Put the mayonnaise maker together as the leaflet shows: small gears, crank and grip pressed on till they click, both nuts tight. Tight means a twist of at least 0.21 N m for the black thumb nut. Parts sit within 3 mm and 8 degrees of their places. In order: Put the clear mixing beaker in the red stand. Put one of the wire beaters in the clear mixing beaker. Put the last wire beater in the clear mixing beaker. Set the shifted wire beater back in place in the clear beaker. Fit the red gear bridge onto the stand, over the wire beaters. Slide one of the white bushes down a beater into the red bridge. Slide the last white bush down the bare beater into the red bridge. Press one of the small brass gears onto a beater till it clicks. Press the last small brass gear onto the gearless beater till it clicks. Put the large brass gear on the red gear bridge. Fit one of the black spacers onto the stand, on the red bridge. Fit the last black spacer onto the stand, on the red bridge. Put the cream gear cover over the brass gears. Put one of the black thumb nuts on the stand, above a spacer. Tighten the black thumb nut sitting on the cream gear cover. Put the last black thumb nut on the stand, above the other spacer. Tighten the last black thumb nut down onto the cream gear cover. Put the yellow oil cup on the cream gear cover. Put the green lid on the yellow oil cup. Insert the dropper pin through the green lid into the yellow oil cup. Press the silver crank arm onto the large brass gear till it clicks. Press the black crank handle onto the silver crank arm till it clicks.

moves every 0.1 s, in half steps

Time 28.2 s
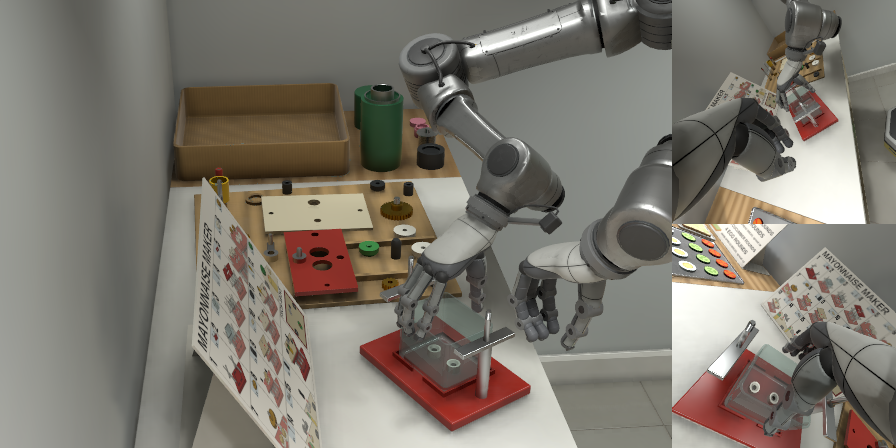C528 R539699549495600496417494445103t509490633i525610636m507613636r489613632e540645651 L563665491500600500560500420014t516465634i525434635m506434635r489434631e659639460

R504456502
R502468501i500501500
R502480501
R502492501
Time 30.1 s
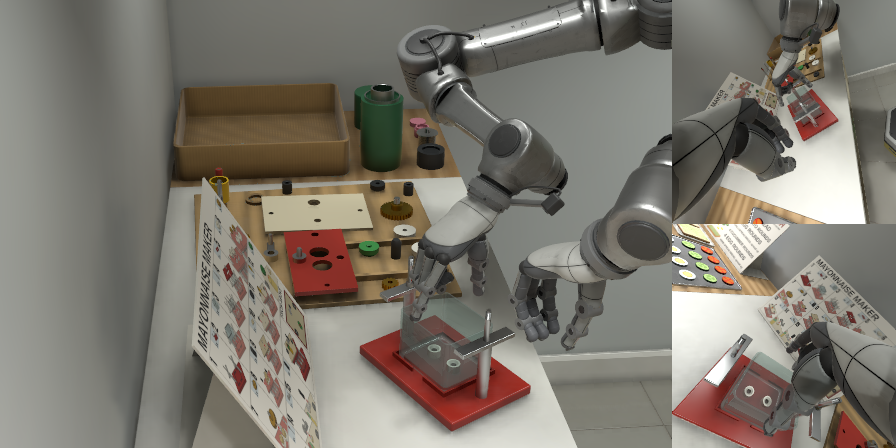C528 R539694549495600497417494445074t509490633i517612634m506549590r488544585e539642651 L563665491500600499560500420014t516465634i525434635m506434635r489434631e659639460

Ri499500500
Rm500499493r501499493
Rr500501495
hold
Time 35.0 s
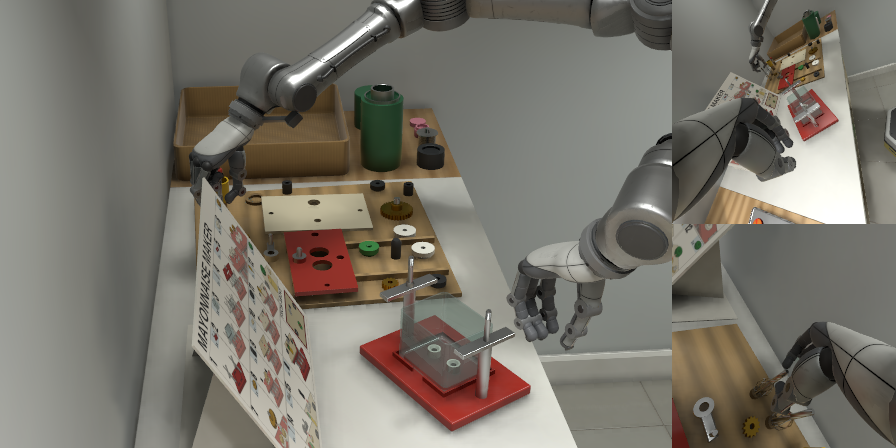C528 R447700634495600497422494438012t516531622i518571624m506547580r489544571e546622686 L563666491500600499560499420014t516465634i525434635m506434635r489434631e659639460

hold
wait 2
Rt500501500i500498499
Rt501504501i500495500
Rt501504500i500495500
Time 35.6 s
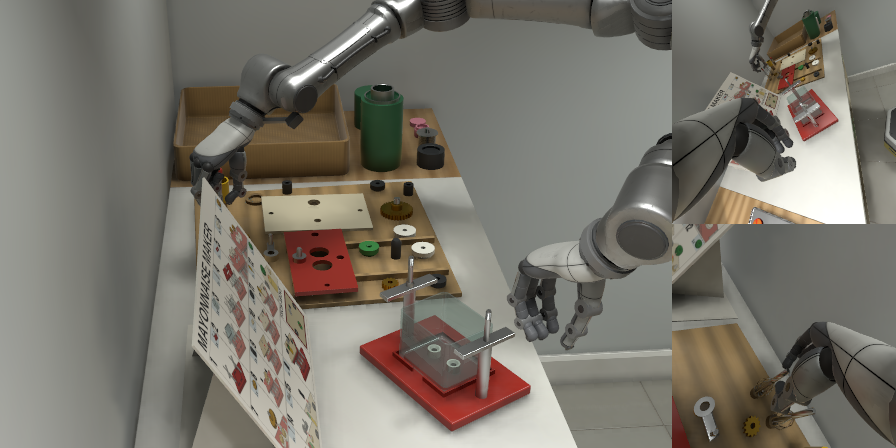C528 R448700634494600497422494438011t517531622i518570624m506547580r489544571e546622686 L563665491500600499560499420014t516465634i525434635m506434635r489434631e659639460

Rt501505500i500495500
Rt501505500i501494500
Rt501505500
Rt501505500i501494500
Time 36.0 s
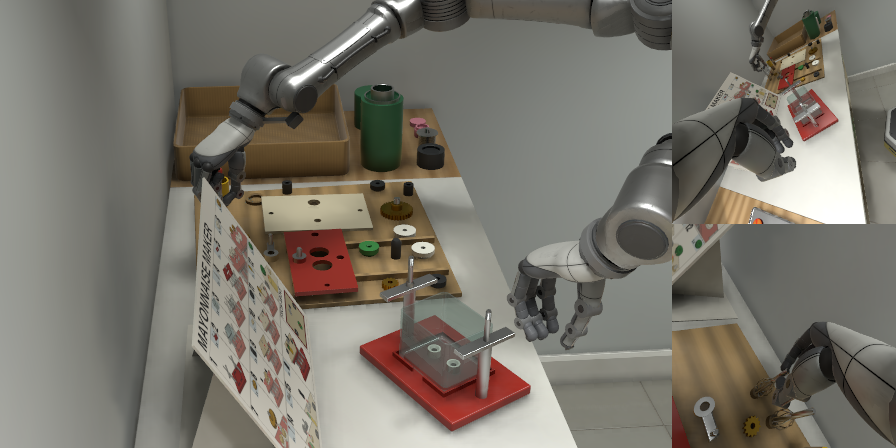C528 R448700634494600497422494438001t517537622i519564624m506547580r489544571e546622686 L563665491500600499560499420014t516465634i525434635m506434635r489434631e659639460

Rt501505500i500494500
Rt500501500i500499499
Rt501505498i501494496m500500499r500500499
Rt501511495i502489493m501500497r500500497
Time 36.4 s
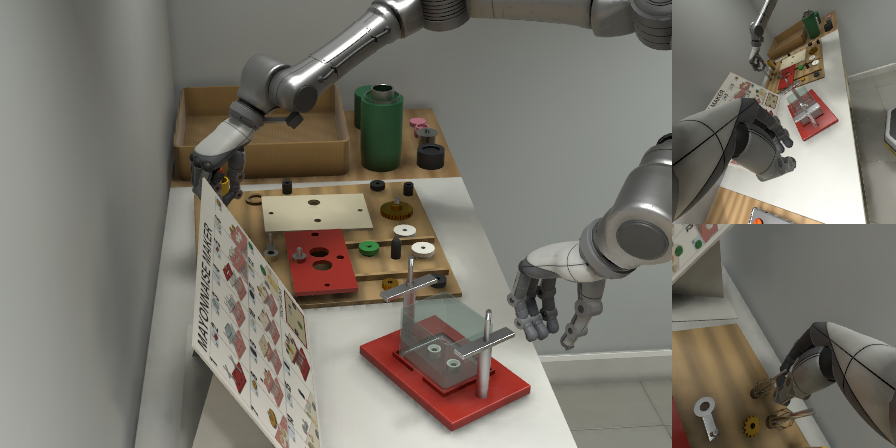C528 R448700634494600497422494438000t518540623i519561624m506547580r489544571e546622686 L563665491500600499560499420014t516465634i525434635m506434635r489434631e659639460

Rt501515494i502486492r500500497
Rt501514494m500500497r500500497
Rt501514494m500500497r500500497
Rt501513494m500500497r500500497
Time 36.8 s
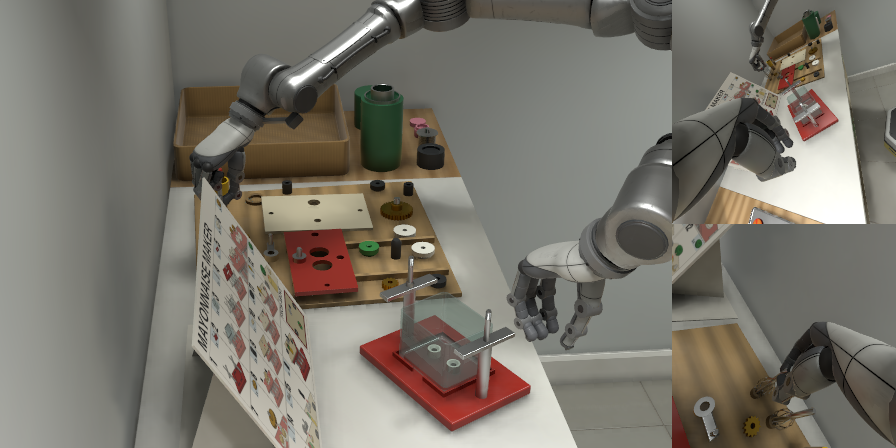C528 R448700634495600497422494438000t518542622i519560623m507547576r489544567e546622686 L563665491500600499560499420014t516465634i525434635m506434635r489434631e659639460

Rt501513495m500500497r500500497
Rt501513495m500500497r500501497
R504492500t501513495m500500497r500501497
R504472500t501513494m500500497r500501497
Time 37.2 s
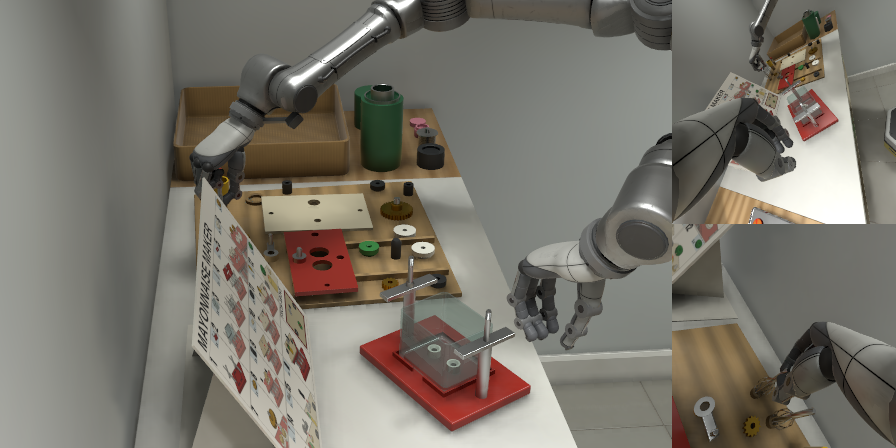C528 R448700634495600497422494438000t518541622i519560623m507547572r489544563e546622687 L563665491500600499560499420014t516465634i525434635m506434635r489434631e659639460

R507450495t501513494m500500497r500501498
R529438475t501513494m500501497
R557440451t501513495r500502499
R576450433500502500500t501513495m500501499
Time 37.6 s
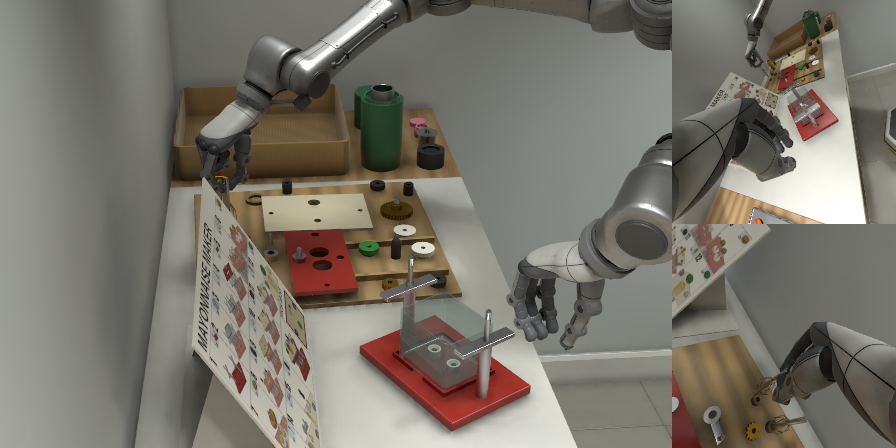C528 R451691630494600497422493438000t518542621i519560623m507548568r489545561e548615691 L563665491500600499560499420014t516465634i525434635m506434635r489434631e659639460

R582466426t501513495
R584476422t501513494
R586480421t501513494e500498500
R586482421499502497500t501513495e497500496
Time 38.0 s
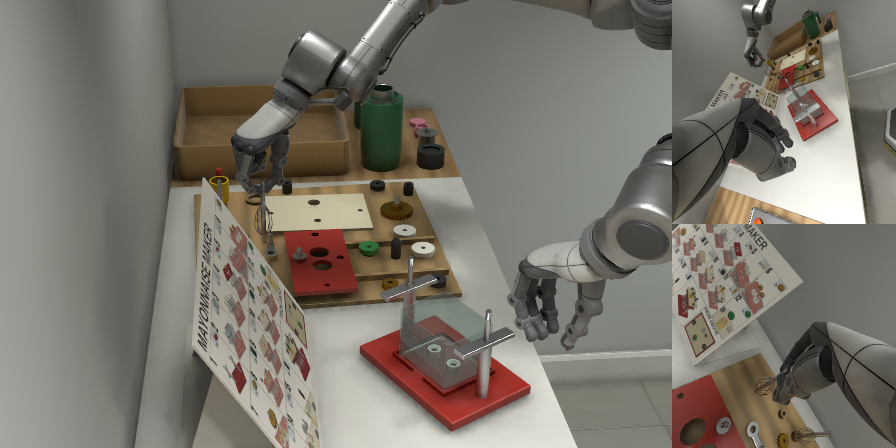C528 R470683613494600497421493439000t518542621i519560623m507548568r489547560e550612695 L563665491500600499560499420014t516465634i525434635m506434635r489434631e659639460

R586480421t501513495e490504484
R586480421t501513495
R586478421500502500500t501514494
R586482421t501514494
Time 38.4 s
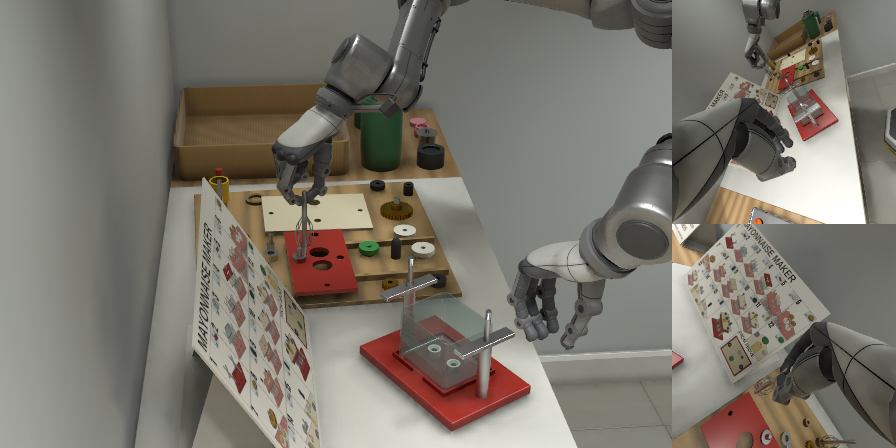C528 R487679596494600497420494441000t518542622i519560623m507548568r489547560e549614693 L563665491500600499560499420014t516465634i525434635m506434635r489434631e659639460

R585480420t501513494
R585480420499500497500t500513495e473512452
R586480421t500513495
R586480421501502498500t500514495
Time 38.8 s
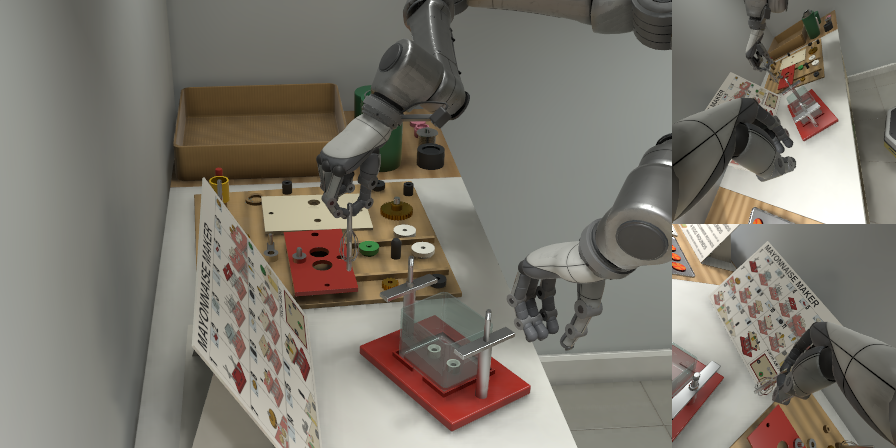C528 R505676580495600497419494441000t518542622i519560623m507548568r489547560e544617684 L563666491500600499560499420014t516465634i525434635m506434635r489434631e659639460

R586478423t500514494
R584480422t500514494
R584480422t500513494
R586482421500502500500t500513494e475512406
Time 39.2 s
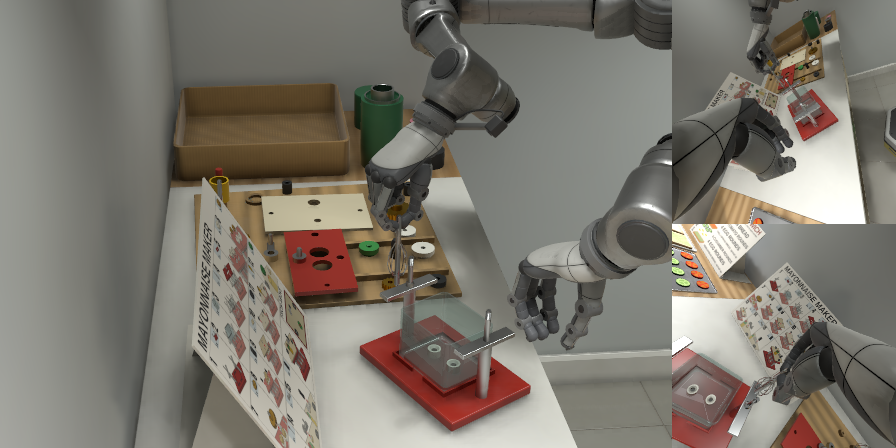C528 R522672563495600497419494442000t518542622i519560623m507548568r489547560e539621669 L563665491500600499560499420014t516465634i525434635m506434635r489434631e659639460

R584486422t500513495
R577496430t500513495
R567510440501500498500t500513495
R545538462t500514494
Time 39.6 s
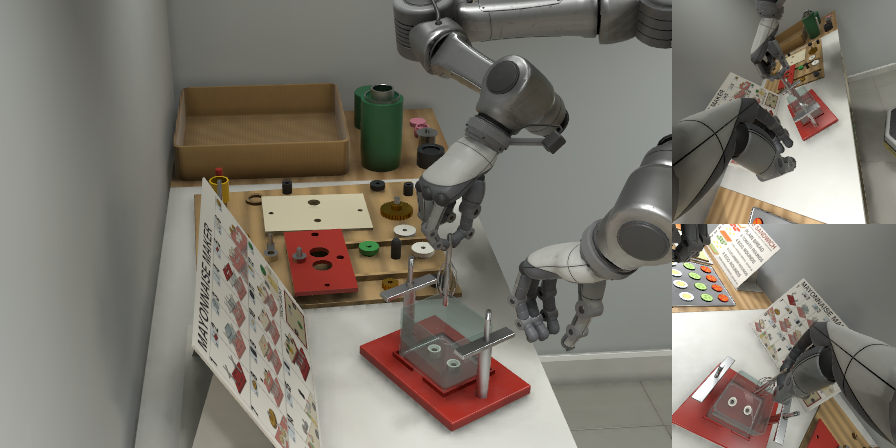C528 R538671548495600497418495443000t518542622i519560623m507548568r489547560e536625650 L563666491500600499560500420014t516465634i525434635m506434635r489434631e659639460

R520564483t500514494
R505578498t500514494e508548493
R501576503t500513494e509544500
R504562502t500513494e509540500
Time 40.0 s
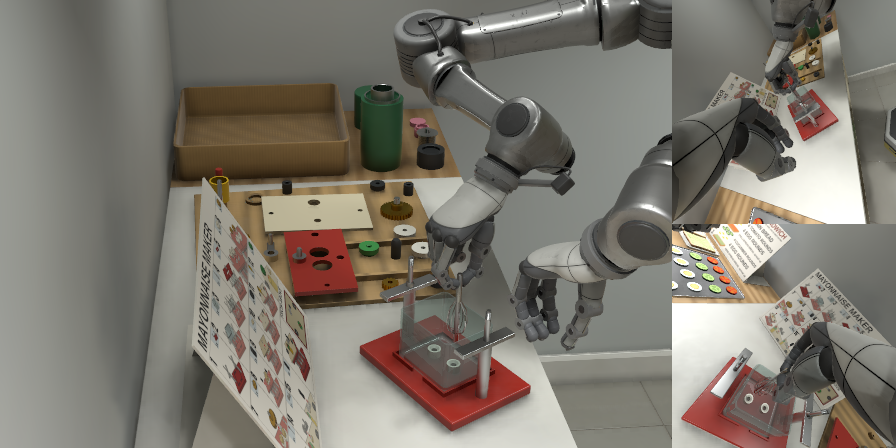C528 R541686545496600498418495443000t518542622i519560623m507548568r489547560e537635647 L563665491500600499560500420014t516465634i525434635m506434635r489434631e659639460

R504544502t500514495e508534502
R502524501t500514495e504516500
R501508503t500514495
Rt500514494
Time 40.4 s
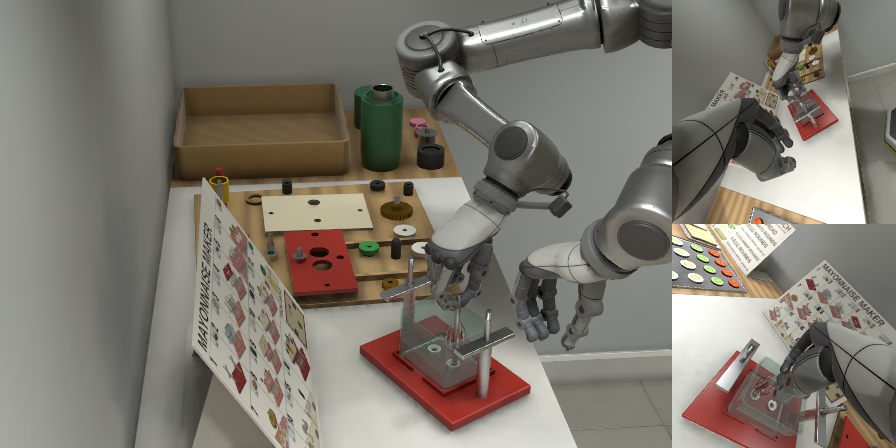C528 R541693545496600498418495443000t518542622i519560623m507548568r489547560e538639647 L563665491500600500560500420014t516465634i525434635m506434635r489434631e659639460

Rt500514494
Rt500514494i503487494
Rt500513494
Rt500513494
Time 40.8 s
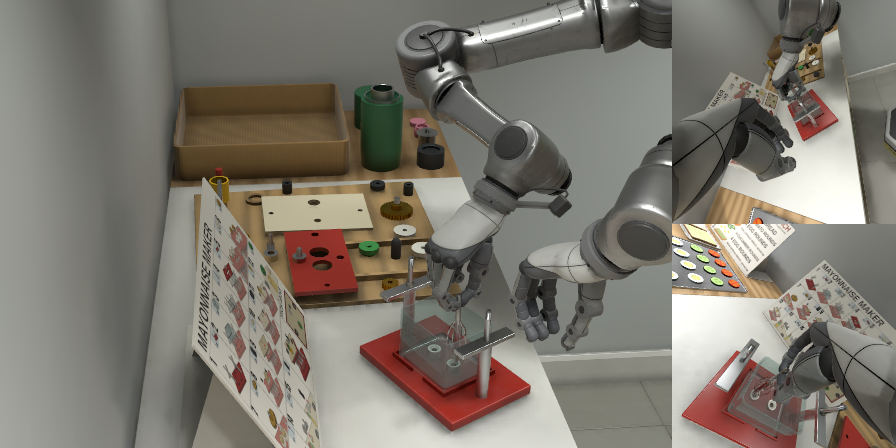C528 R541693546496600497418495443000t518542622i522560624m507548568r489547560e538639648 L563666491500600500560500420014t516465634i525434635m506434635r489434631e659639460

R501498503t500513494
Rt500514494
R501498503t500514494
Rt500514494
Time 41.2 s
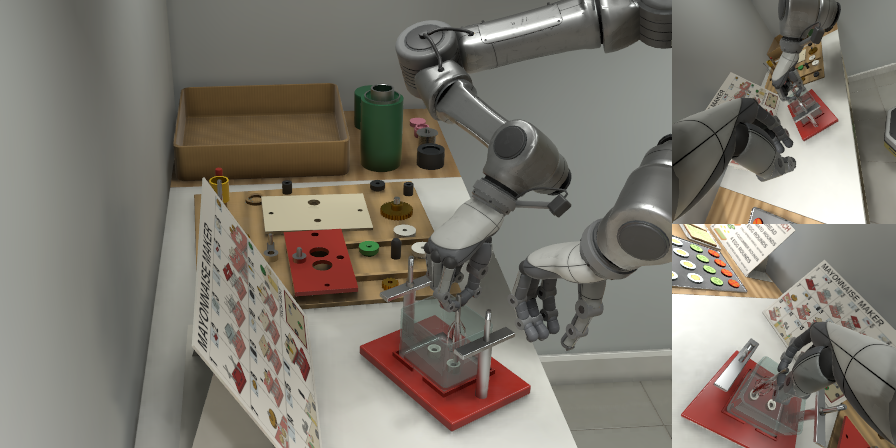C528 R541693546496600497418495443000t518542622i523560624m507548568r489547560e538639648 L563665491500600500560500420014t516465634i525434635m506434635r489434631e659639460

Rt500514494
R501500503t501514494
R502502505500500504500t501514494
R501506507t501514494
R502508505t501514494
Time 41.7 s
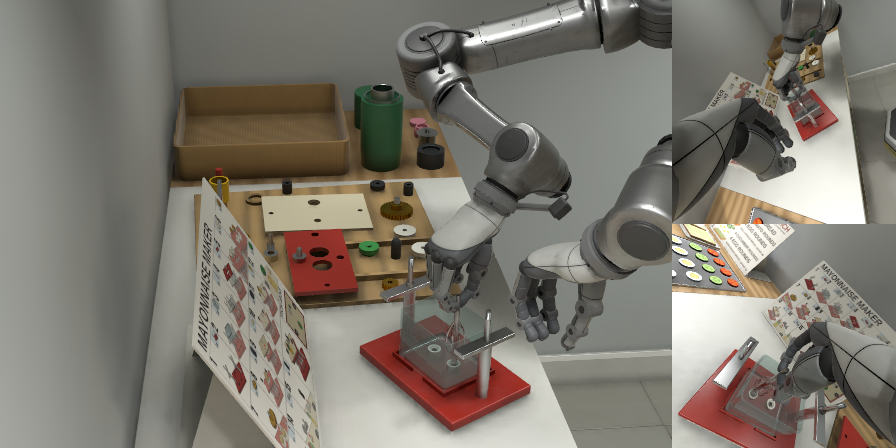C528 R540694547494600497418493443000t518542622i523560624m507548568r489547560e538639648 L563665491500600500560500420014t516465634i525434635m506434635r489434631e659639460

R501510503t501514494
R504510502
R504510502
R502510501
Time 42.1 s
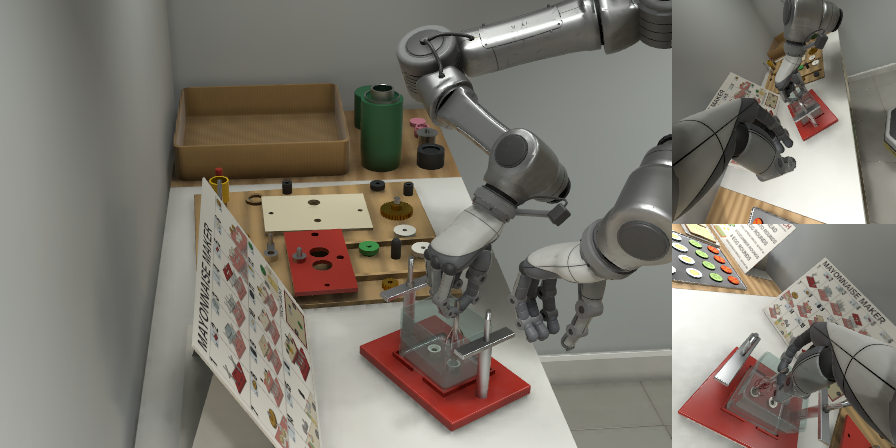C528 R540697547494600497418494443000t518542622i523560624m507548568r489547560e539641648 L563665491500600500560500420014t516465634i525434635m506434635r489434631e659639460

R502508501
hold
hold
Rt502510496i498489495
Rt501504499i499497499
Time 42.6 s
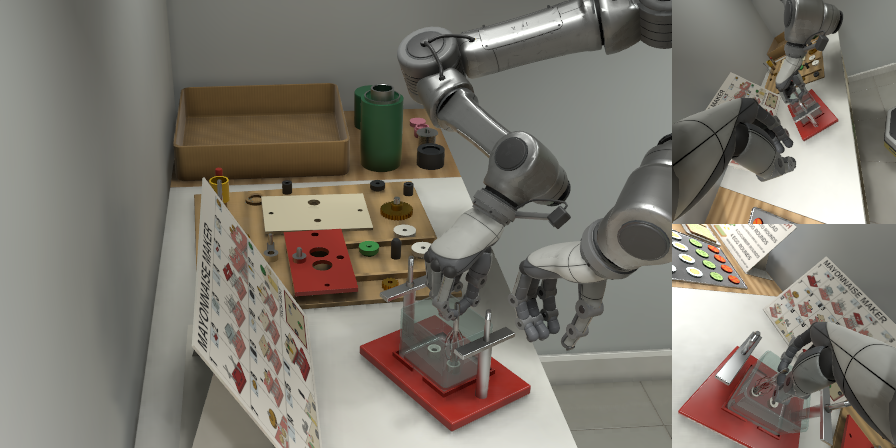C528 R540697547494600497418493443000t518542622i522560624m507548568r489547560e539642649 L563665491500600499560500420014t516465634i525434635m506434635r489434631e659639460

Rt500499500i501500500
Ri502500500
Rt500499500i501500500
Ri501501500
Rt499497500i500504500m500500501
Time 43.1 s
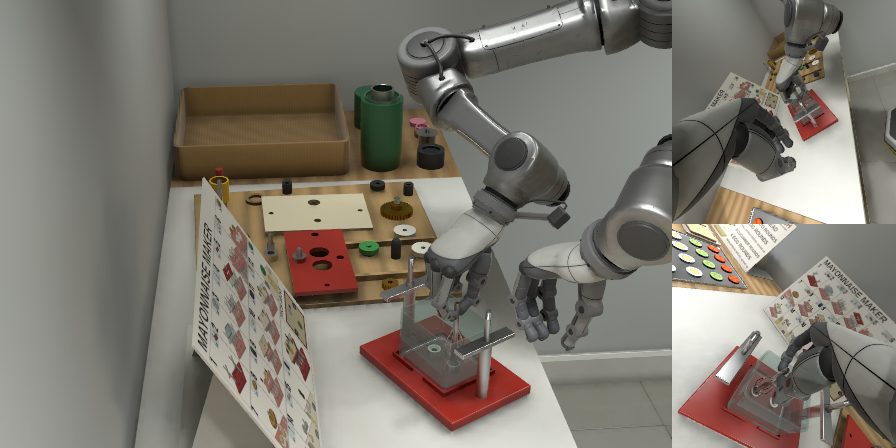C528 R540697547494600497418494443000t518540622i523561625m507548568r489547560e539642649 L563666491500600500560500420014t516465634i525434635m506434635r489434631e659639460

Rt499494500i499507499m500499504r500498503
Ri497506499m500499506r500499505
Ri497503500m500500506r500499506
R502494501t500499500m499500507r500499506
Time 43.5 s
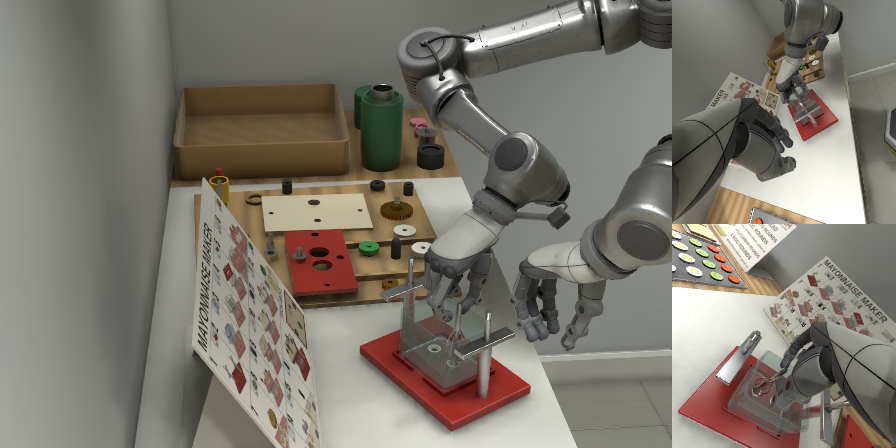C528 R540697547494600497418494443007t517534622i521568624m507547574r489546565e539642649 L563665491500600500560500420014t516465634i525434635m506434635r489434631e659639460

R502476501i498499500m499500506r500499505
R501454503r500498504
R494430511i498500500m500500502e488452505
R481420524i499500500
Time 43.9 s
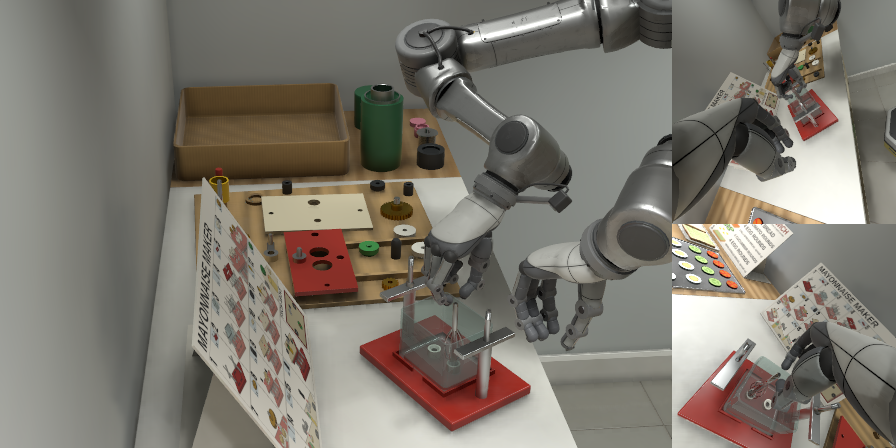C528 R540689547494600497418493443007t517534622i519568624m506547580r489543571e538636649 L563666491500600500560500420014t516465634i525434635m506434635r489434631e659639460

R461434545
R441458566
R431482579501500498500
R428494582501498498500e517466588
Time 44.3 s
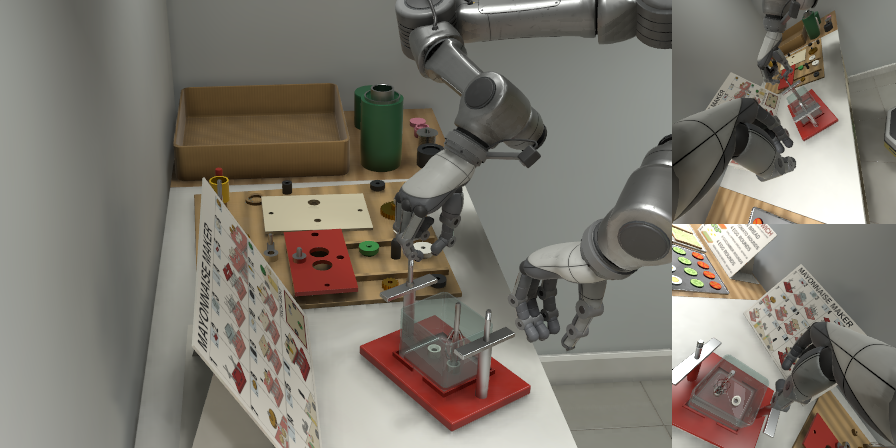C528 R529679559494600498418494443007t517534622i518568624m507547580r489543571e538627664 L563665491500600500560500420014t516465634i525434635m506434635r489434631e659639460

R426500581e521462585
R427502579
R429504580501500498500
R429504580
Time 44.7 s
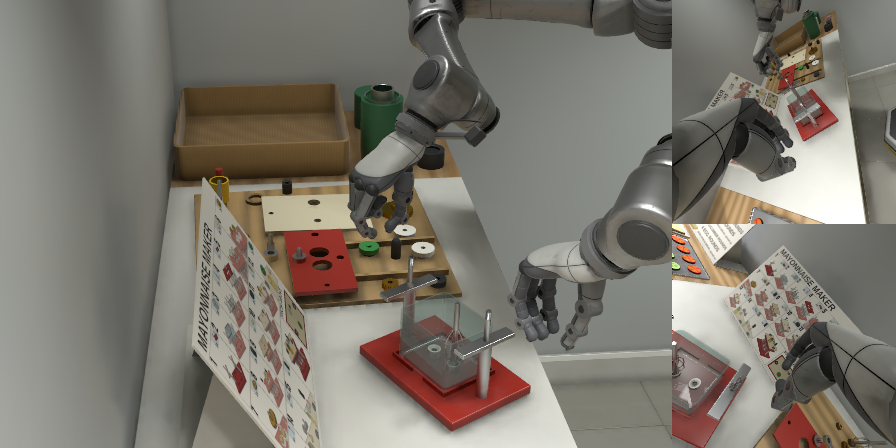C528 R515680574495600498419495442007t517534622i518568624m507547580r489543571e543620681 L563665491500600500560500420014t516465634i525434635m506434635r489434631e659639460

R429504580500498500500
R429504580
R429502580500498500500e521472538 Le495498502
R431504579e519472533
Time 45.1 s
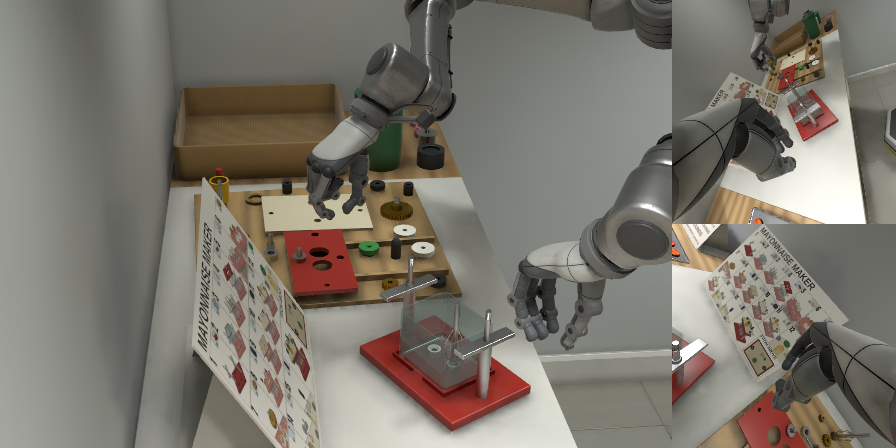C528 R497682593496600498420496441007t517534622i518568624m507547580r489543571e549614693 L563665491500600499560500420014t516465634i525434635m506434635r489434631e659639460

R430502578500500500500
R430504578
R430502578500500500500
R429502580500498500500
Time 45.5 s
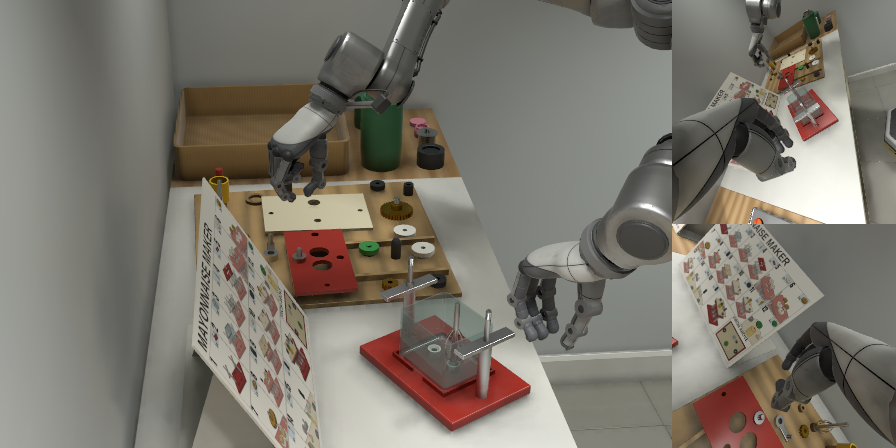C528 R483683608497600498420496440007t517534622i518568624m507547580r489543571e552609698 L563665491500600499560499420014t516465634i525434635m506434635r489434631e659639460

R430502578
R430502578500500500500
R430502578501500498500
R430502578
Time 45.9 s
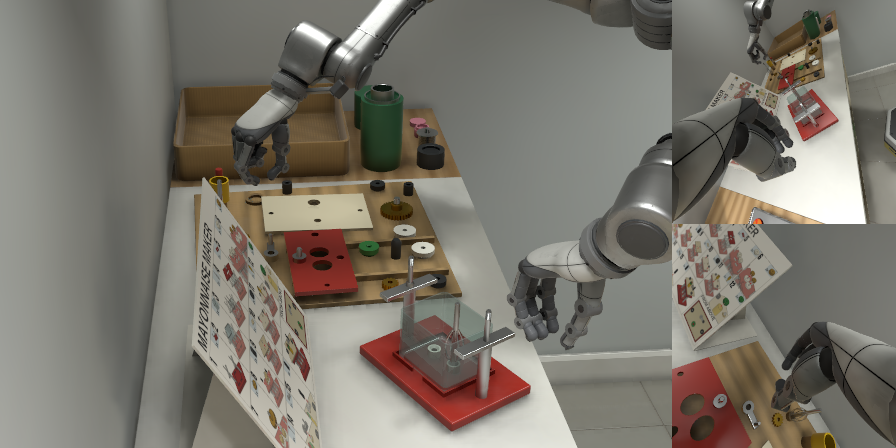C528 R468684625498600498420497440007t517534622i518568624m507547580r489543571e553608698 L563665491500600499560499420014t516465634i525434635m506434635r489434631e659639460

R431504577502498501500e483510476
R432506577e476516467
R437512569
R446518560502500501500
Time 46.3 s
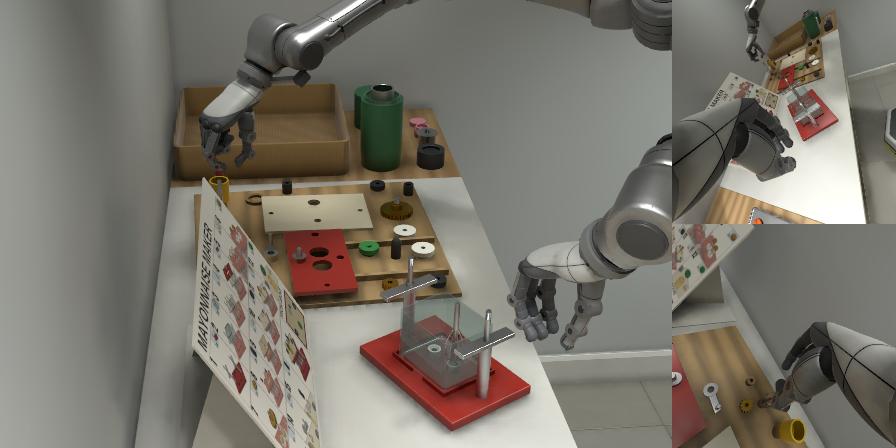C528 R450686643498600498421497439007t517534622i518568624m507547580r489543571e549611693 L563666491500600499560499420014t516465634i525434635m506434635r489434631e659639460

R466526539
R485526519
R499516506502500501500
hold
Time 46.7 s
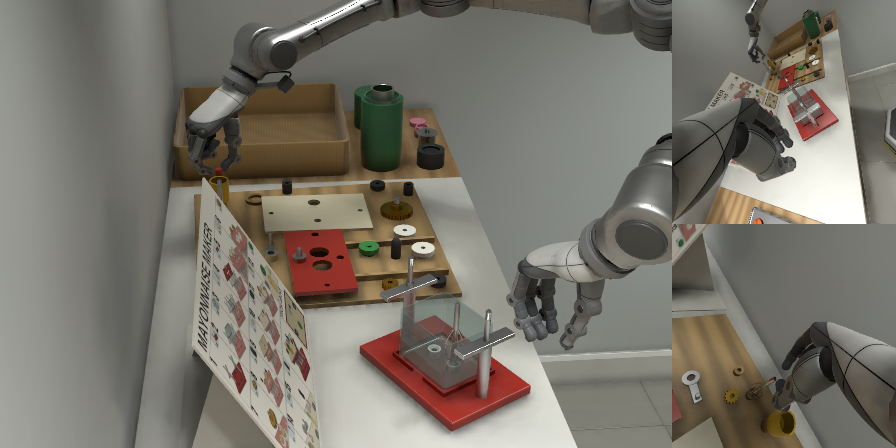C528 R445692649499600498421498439007t517534622i518568624m507547580r489543571e547617689 L563665491500600499560499420014t516465634i525434635m506434635r489434631e659639460

hold
hold
hold
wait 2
R505496498
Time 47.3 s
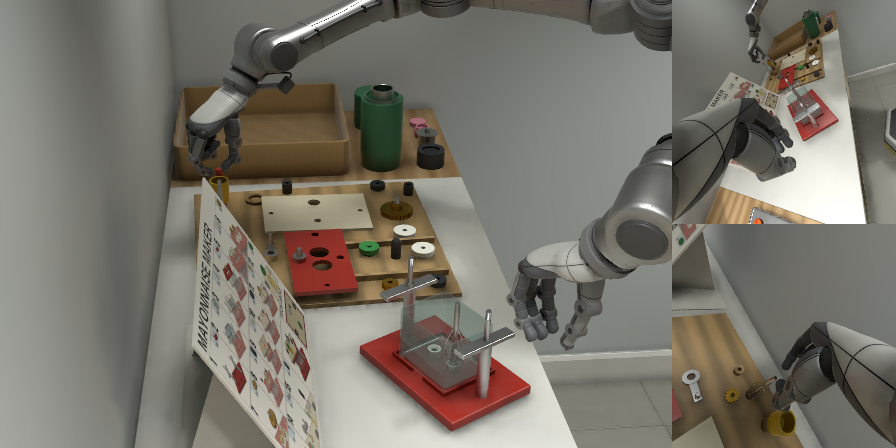C528 R445692649499600499421498439007t517534622i518568624m507547580r489543571e547617689 L563665491500600499560499420014t516465634i525434635m506434635r489434631e659639460

hold
hold
hold
R504514497497498501500t499497500i499503500
R505532496495498502500
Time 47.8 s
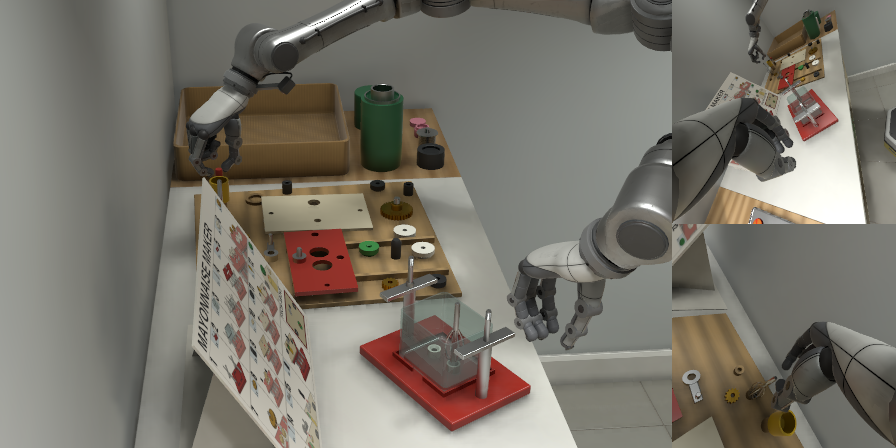C528 R445693649498600498421498438008t517533622i518568624m507547580r489543571e547618689 L563665491500600499560499420014t516465634i525434635m506434635r489434631e659639460

R506540497
R505532498497500501500
R504518500
hold
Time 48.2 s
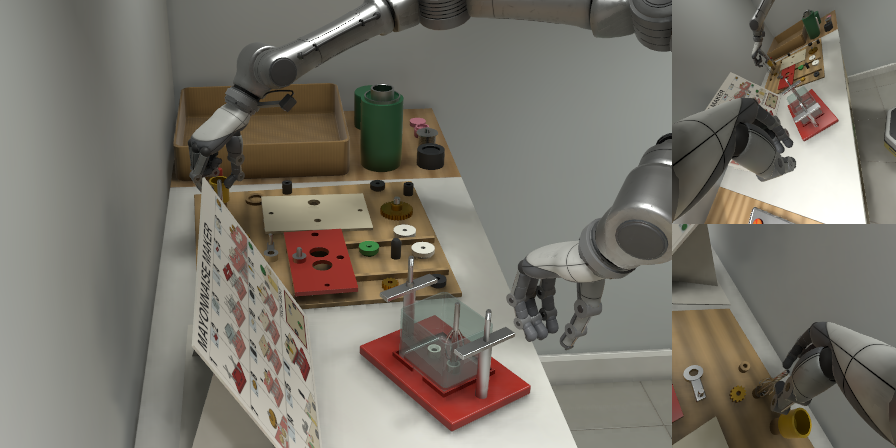C528 R446700649498600496422496438011t516531622i518571624m507547580r489543571e546622688 L563665491500600499560499420014t516465634i525434635m506434635r489434631e659639460

hold
hold
hold
Rt501503500i501496500
Rt501505500i501494500
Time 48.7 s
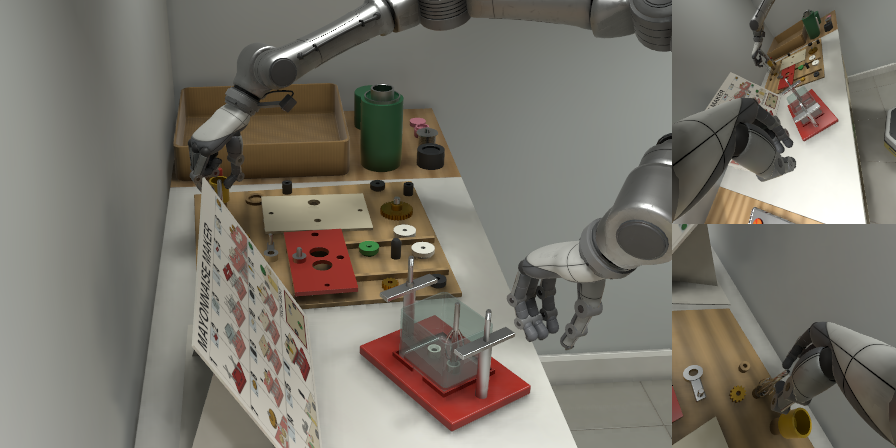C528 R446700649498600496422496438009t517532622i518569624m507547580r489543571e546622688 L563665491500600499560499420014t516465634i525434635m506434635r489434631e659639460

hold
Rt501504500i501494499
Rt501504500i501494499
Rt501504500i500495500
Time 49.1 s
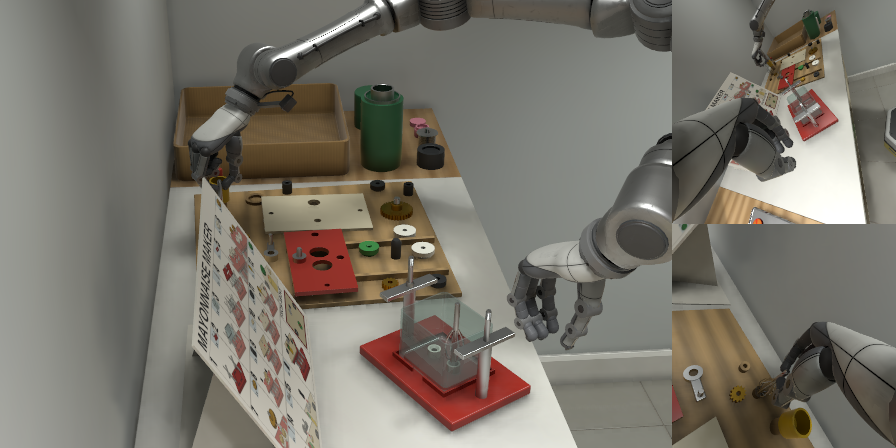C528 R446700649498600496422496438001t517537622i519563624m507547580r489543571e546622688 L563665491500600499560499420014t516465634i525434635m506434635r489434631e659639460

Rt501504500i500496500
Rt500501500i499500500
Rt500504498i501495497m500500499r500500499
Rt501509496i502490494m500500497r500500497
Rt501514494i503486492m500500496
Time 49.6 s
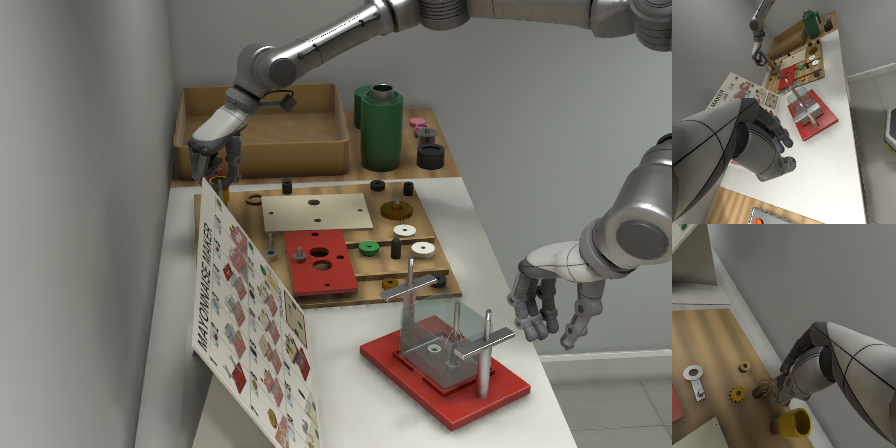C528 R446700649498600496422496438000t518540621i519560623m507547579r489543570e546622688 L563665491500600499560499420014t516465634i525434635m506434635r489434631e659639460

Rt501513495r500500497
Rt501513496i502488494m500500497r500500497
Rt501512496m500500497r500500497
Rt501512496m500500497r500500497
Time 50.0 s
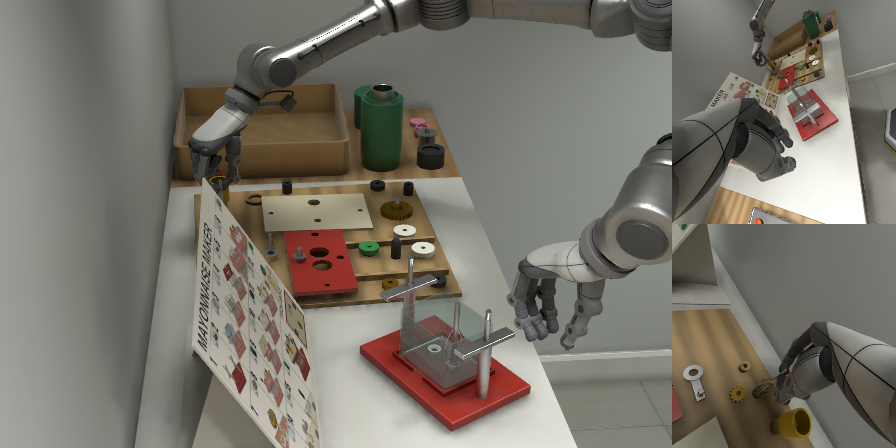C528 R446700649498600496422496438000t518541622i521559623m507547574r489543566e546622688 L563665491500600499560499420014t516465634i525434635m506434635r489434631e659639460

Rt501512495m500500497r500501497
Rt501512495m500500497r500501497
R505484498t501512495m500500497
R505464498t501512495m500500497r500501498
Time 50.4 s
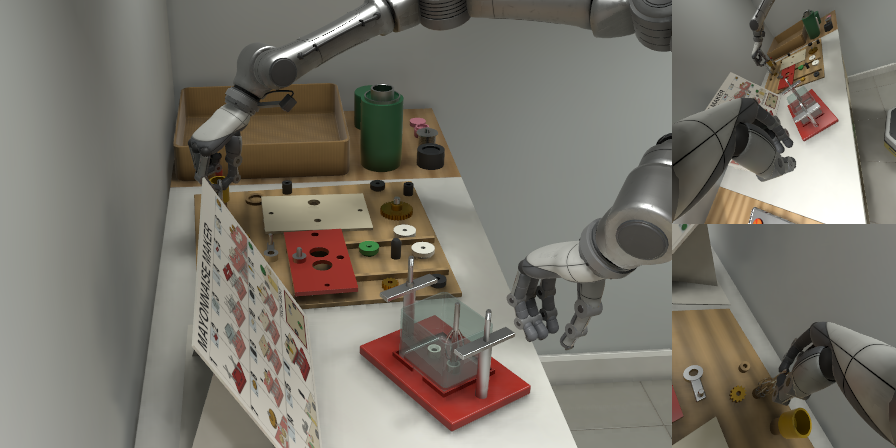C528 R446699648498600496422496438000t518541621i521559623m507547570r489544562e546622688 L563665491500600499560499420014t516465634i525434635m506434635r489434631e659639460

R515444488
R534436466t501512495m500501498r500501499e508452520
R555444447e513444523
R567458431500502500500t501512495r500502499e514452521
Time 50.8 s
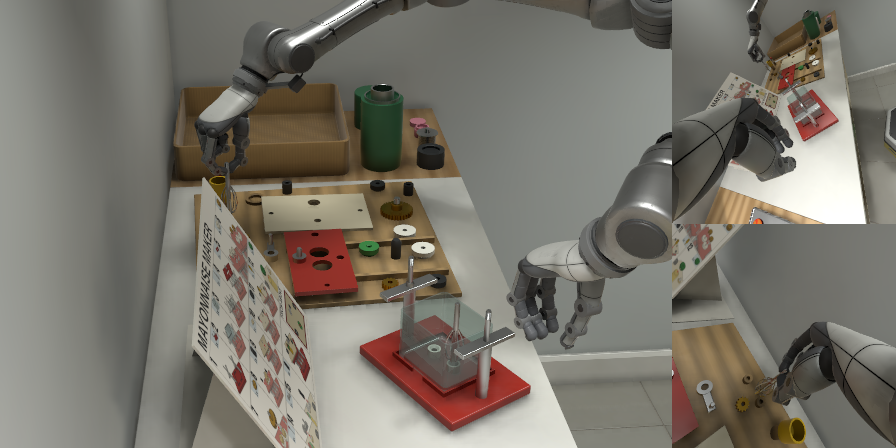C528 R451688642498600496422496438000t518541621i521559623m507548568r489545561e549611693 L563665491500600499560499420014t516465634i525434635m506434635r489434631e659639460

R576472424e513470518
R578476421500502500500e510482515
R578480421
R577480423
